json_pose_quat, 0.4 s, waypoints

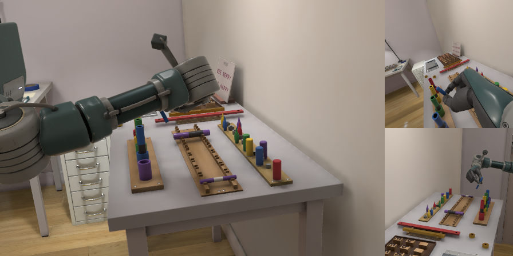R 480 -95 961, -64 50 -58, 53 83 13, 0, tips 15 37 124, 17 56 126, 7 45 62, -10 42 56, -22 42 51. Base. Camera 526 -985 1177, 3 95 -30, 100 -5 -7
{"arm": {"position": [0.480, -0.095, 0.961], "rotation": [0.422, -0.221, -0.860, -0.184], "gripper": 0.000, "thumb": [0.015, 0.037, 0.124], "index": [0.017, 0.056, 0.126], "middle": [0.007, 0.045, 0.062], "ring": [-0.010, 0.042, 0.056], "little": [-0.022, 0.042, 0.051]}, "base": [0.000, 0.000, 0.000]}

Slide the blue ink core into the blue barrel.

{"arm": {"position": [0.452, -0.107, 0.973], "rotation": [0.530, -0.277, -0.772, -0.217], "thumb": [0.016, 0.046, 0.121], "index": [0.018, 0.046, 0.122], "ring": [-0.010, 0.042, 0.057]}}
